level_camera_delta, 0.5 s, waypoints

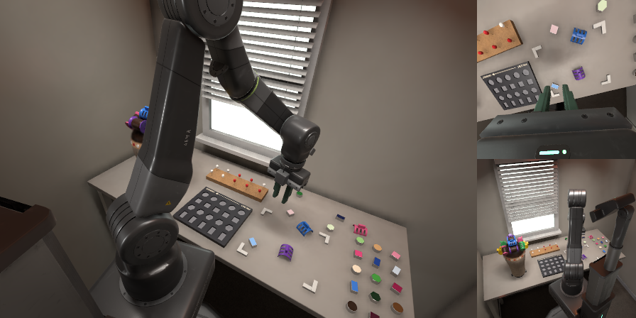R 162 483 524, -7 100 2, 73 6 -68, 24. Base. Camera 672, 4 56 83, 100 -6 0

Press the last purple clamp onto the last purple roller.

R538612426499462492500 B500500500
